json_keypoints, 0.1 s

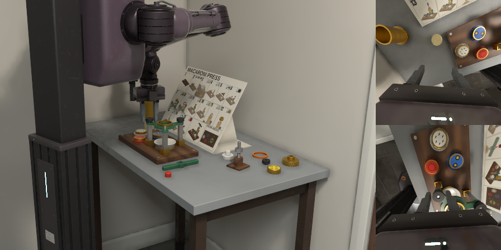R 336 66 130, 0 0 -100, 91 -42 0, 38. L 455 282 161, 0 0 -100, -71 -71 0, 70. Base. Camera -909 -1163 630, 74 61 -29, 64 -76 2
{"right": {"points": [335.7, 66.8, 250.4, 309.4, 78.6, 130.3, 361.8, 54.2, 130.4]}, "left": {"points": [455.9, 282.0, 281.5, 423.8, 250.3, 161.6, 487.2, 313.6, 161.3]}, "base": [0.0, 0.0, 0.000]}

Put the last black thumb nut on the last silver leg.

{"right": {"points": [335.2, 65.1, 262.7, 305.0, 79.6, 142.5, 366.5, 50.9, 142.8]}, "left": {"points": [455.9, 282.1, 281.6, 423.8, 250.3, 161.7, 487.1, 313.7, 161.4]}}
